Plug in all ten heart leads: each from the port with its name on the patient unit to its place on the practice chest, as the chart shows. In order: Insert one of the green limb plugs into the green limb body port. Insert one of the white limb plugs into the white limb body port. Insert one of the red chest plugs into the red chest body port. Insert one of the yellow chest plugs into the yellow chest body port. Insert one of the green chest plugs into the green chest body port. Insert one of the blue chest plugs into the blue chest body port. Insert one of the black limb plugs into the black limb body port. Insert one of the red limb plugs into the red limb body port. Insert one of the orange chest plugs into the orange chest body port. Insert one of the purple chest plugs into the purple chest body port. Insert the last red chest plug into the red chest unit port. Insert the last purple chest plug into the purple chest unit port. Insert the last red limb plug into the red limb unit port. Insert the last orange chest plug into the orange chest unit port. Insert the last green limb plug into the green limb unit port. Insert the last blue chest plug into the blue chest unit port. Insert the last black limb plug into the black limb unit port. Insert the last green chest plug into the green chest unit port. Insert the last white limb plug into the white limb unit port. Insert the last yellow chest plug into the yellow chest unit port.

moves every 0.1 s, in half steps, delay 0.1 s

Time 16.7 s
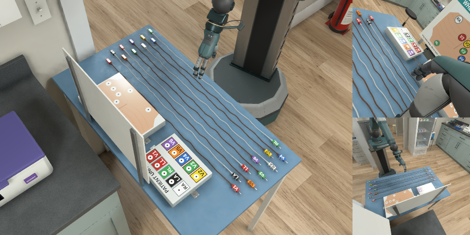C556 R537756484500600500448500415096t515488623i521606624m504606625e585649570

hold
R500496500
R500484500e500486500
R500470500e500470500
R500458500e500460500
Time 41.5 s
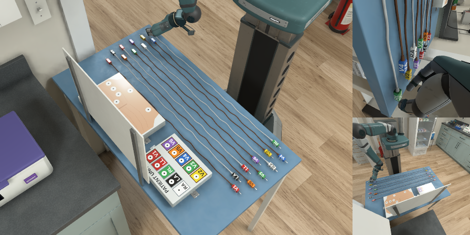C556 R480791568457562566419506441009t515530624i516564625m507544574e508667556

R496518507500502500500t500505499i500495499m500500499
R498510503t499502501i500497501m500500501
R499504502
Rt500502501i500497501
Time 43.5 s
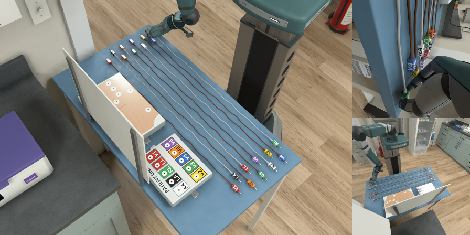C556 R480793569457562566419506442009t515530624i515563626m507544570e508669556

R508476491i500503500m500500502
R509474489500498500500t500499500i500501499
R506482494m500500502
Rm500500502
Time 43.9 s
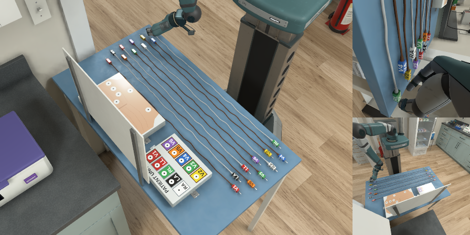C556 R481788567456562565420506441010t515529624i515565625m507544572e509665555

hold
R500500500
R500502500i500501500m499500501
R497514505t501505499i501496499m500499500
R493524512500502500500t501501500i500498500m500500501
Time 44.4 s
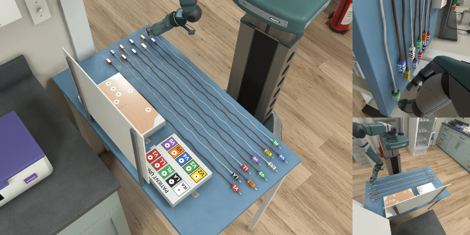C556 R481789567456561566420506441010t515529624i516565625m506544574e508665555

R493524512t501505499i500496499m500500499
R496518507500502500500t500502501i499499501m500500501
R498510503i500498501
Rt500502501m500500501
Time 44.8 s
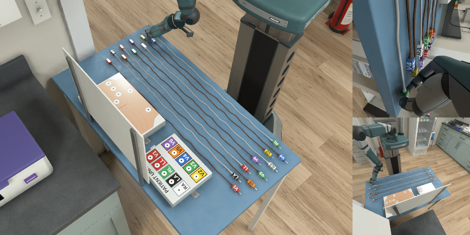C556 R480793569457561566419506442005t515533624i515562625m506544574e508669556

Rt500503500i501495500
Rt500505499i501495499m500500499
Rt501511496i502489496m500500497
hold
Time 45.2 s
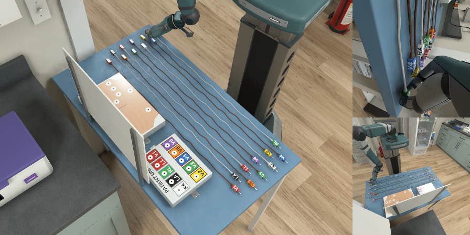C556 R480793569457561566419506442002t515535625i516560626m506544574e508669557

Rt501509497i501492497m500500497
Rt500508498m500500497
Rm500500497
Ri501493498m500500497
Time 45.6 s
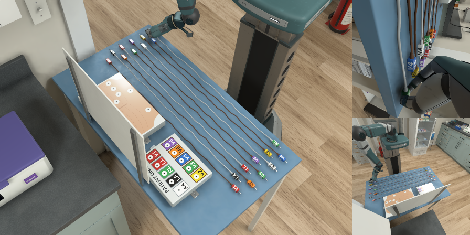C556 R480793569457561566419506442001t515536624i516559625m507544570e508669556

R500496500t501508498m500500497
R502476497496502500500
R502450492490504501500i501492498m500500497
R500424477482506503500
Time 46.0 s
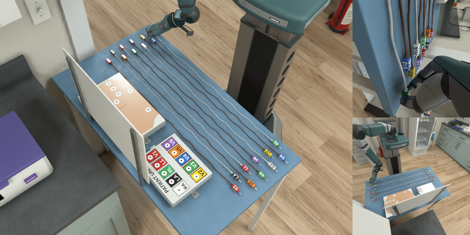C556 R480790569458563565418505443001t515536624i516560625m507544567e508667556

R495408458473508503500m500500497
R485420431462508501500t501508497i501491497m500500497
R474444406455508501500t501510497i501490497m500501498
R474462391453506500500i502489496m500501498
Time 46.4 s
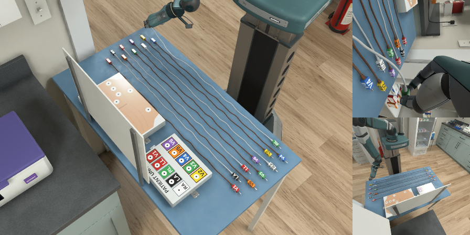C556 R478773556460576551415491448001t515536624i516559625m507544564e513647549

R478472385453506498500t502513496i502488496
R484478381454506496500t502514495i502486495
R491480378455506494500t502516494i502485494
R498480378456506492500
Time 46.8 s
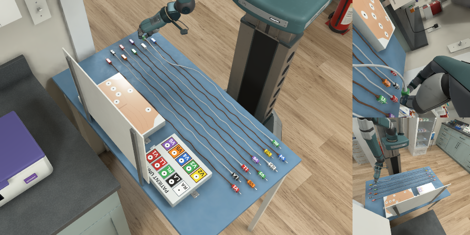C556 R474767527465592520412475460001t515536624i516559625m507545562e518637532

R502480378455506490500t502515495
R511482379456506488500t502516494i503484494
R520482379457506486500t502517494i503483494
R528482382459506483500
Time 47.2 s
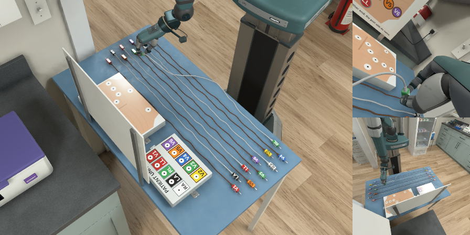C556 R476763501474596491407473474000t516537624i516559625m507545562e524633519

R531482384460508481500
R536486384461508479500t502516494i503484494
R538492385460510477500
R528504386458518473500t502514495i502486495
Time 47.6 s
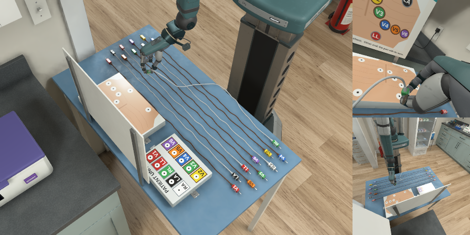C556 R483760478486594468403480486000t515537624i516559625m507545562e528631510

R514522394456524469500t502513496
R488552421461528472500i501487495
R467576453469528477500
R473574479482520487500t502513496
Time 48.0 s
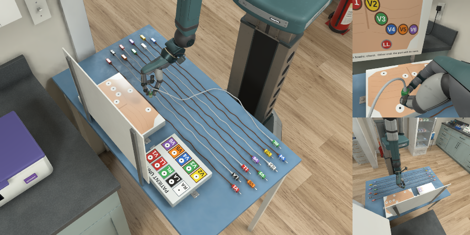C556 R484768458496582443400500507001t516536624i516559625m507545562e529638499

R488556497493508496500t502512496i502488496
R498530503
Rt502511497i502490497
Rt501506498i501494498
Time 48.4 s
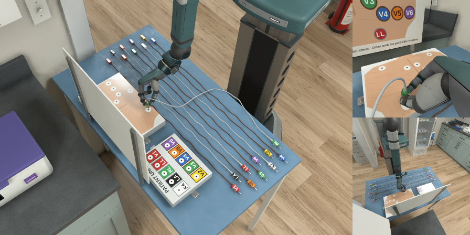C556 R481778456496579438401505513001t516536624i516559625m507545562e524650495

Rt501505498i501495498m500500501
Rm500500502
hold
Rt501507498i501493498
R500502500499500502500t501508498
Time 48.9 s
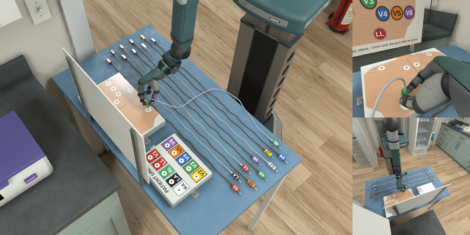C556 R481778456496579439401505513002t516536624i516559625m507545564e524650495

R502506501496500502500i501492498m500500499
R503508499496500502500
R503508499
R500508500499500502500
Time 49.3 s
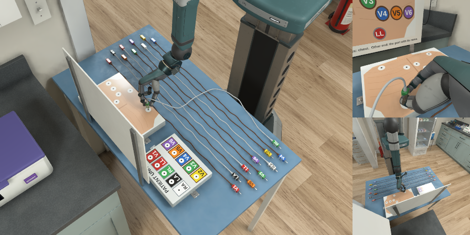C556 R481779456494578437401503513001t516536624i516559625m507545563e524652495

R499508502
hold
hold
hold
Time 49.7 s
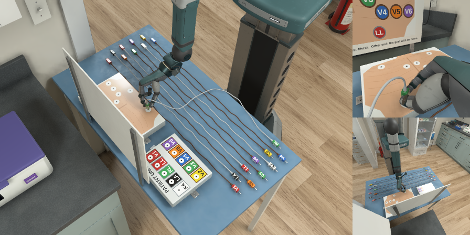C556 R481780456494577437401503513001t516536624i516559625m507545563e523653494

R501504498t501512496i501488496
R503506499500498504500t502517494i503483493
R502508501500496507500t502520493i503480492
R502512501502496508500t502523491i504477490
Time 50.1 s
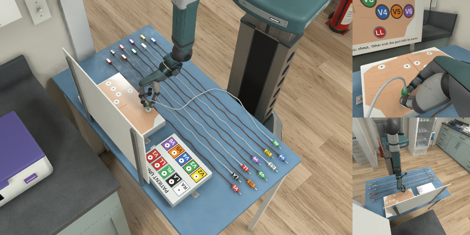C556 R481780456493577437401501512001t516536624i516559625m507545563e523654494

R504514500501496505500t503529486i506472486
R503516499t503532484i506469483
R501516498t504535481i506465480
R503518499t504536480i507464478
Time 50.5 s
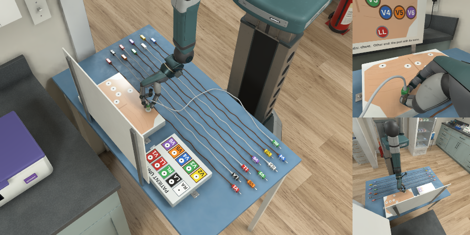C556 R482782456491577437401497510000t517538624i516559625m507545563e522657494

R503520499
R503520499t503535481i507464479
R503516499
hold
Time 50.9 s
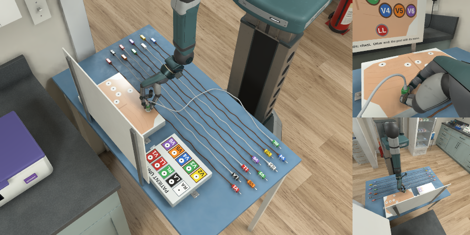C556 R482784456491577437401496510000t517538623i516559625m507545563e522659493

hold
R503506499t501521491i503478491
R503500499t500502499i500498499
R501500498t500498500i499502500
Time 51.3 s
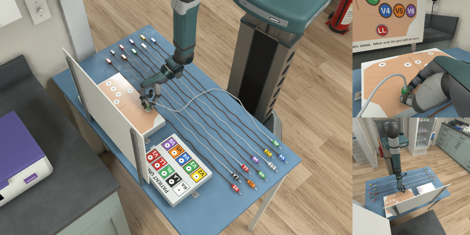C556 R482783456491577437401497510000t518538623i518559625m507545563e522658493

R499498497t499496500i494503499
Rt500495500i498503499
R501496503i499502499
R503478511500502500500
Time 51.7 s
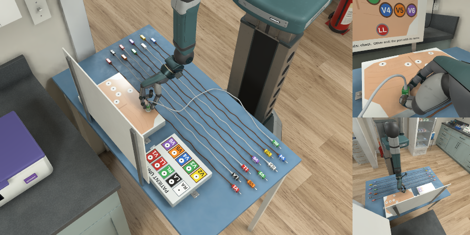C556 R482783456492577437401497510005t517534623i517563625m507545563e522658493

R507456523500504500500t500497500i499500500m500500502
R520430533t499498501m500499504
R530410539502502501500t499497501m500500506
R530408552512496507500
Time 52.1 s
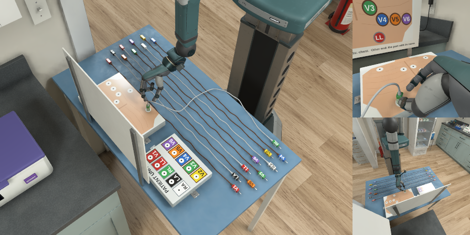C556 R484774460490577437401497512008t517531623i516564625m507545565e524648496

R520418568524490514500t499498500i500501500m499501504
R502448583538484522500i499501500m499500502
R487478592548478528500t499499500m500500502
R479500594555476528500m500500502
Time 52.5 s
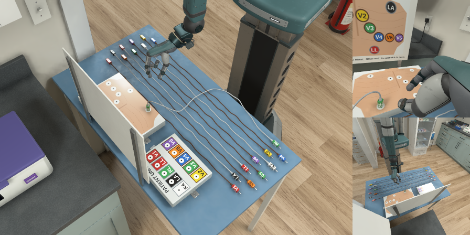C556 R487757479484588455402482501011t516529624i516565625m506545570e529630510

R477510593558476527500m500500502
R480516593557476525500m500500502
R485518593558476523500
R490518592561474519500m500500502
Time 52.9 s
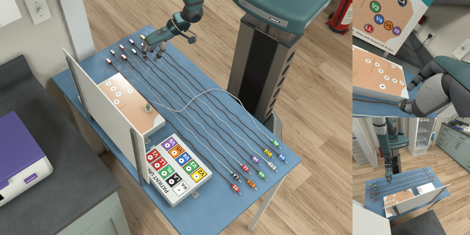C556 R482760500470595490409469471011t515528624i515565625m506544572e525631519

R494522592562476518500
R498526594562476518500m500499501
R497534591563476516500m500499501
R495548590563476512500
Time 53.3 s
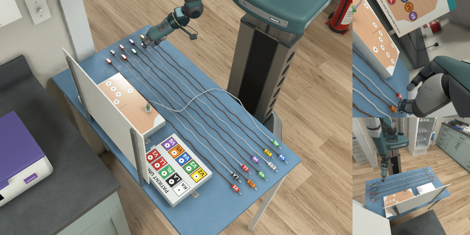C556 R481765521456586526422477442011t515528624i515565625m506544574e518637527

R492564588560480508500
R482578573550484506500
R475586555536488505500
R476574537524494503500
